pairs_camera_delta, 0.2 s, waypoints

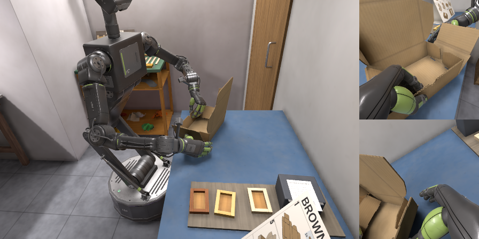R 86 95 1010, 21 -13 97, 93 34 -15, 96, tips 15 -11 123, 21 106 124, 4 106 125, -13 107 122, -28 104 103. L 74 -22 1224, -29 94 17, -67 -32 67, 0, tips 19 -40 123, 22 -53 126, 4 -48 123, -12 -44 119, -26 -50 109. Base. Camera 694, -6 -84 -54

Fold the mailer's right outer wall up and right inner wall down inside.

R: position x=+16 y=-16 z=+20 rotation rx=+1.6 ry=-7.3 rz=-3.4 thumb thumb_x=+2 thumb_y=+4 thumb_z=+1 index index_x=+0 index_y=+0 index_z=+0 middle middle_x=+0 middle_y=+0 middle_z=-1 ring ring_x=+0 ring_y=+0 ring_z=+0 little little_x=+0 little_y=+1 little_z=+0 | L: position x=-1 y=+10 z=+10 rotation rx=+1.5 ry=-0.7 rz=+0.7 thumb thumb_x=+2 thumb_y=-37 thumb_z=-22 index index_x=-4 index_y=+24 index_z=-12 middle middle_x=+1 middle_y=+7 middle_z=-4 ring ring_x=+0 ring_y=+2 ring_z=+0 little little_x=-1 little_y=+1 little_z=+0 | base forward=+0 left=+0 turn_left=+0.0
